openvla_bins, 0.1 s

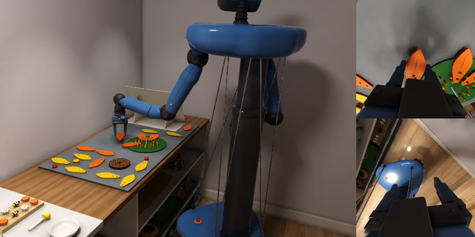R 409 109 2105, -4 95 32, 91 -10 40, 94. L -364 96 1935, -4 95 31, 98 -2 18, 51. Base. Camera 1527, 4 -95 -32

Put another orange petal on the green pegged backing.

128 128 128 128 128 128 255 136 128 126 130 99 119 111 128 128 128
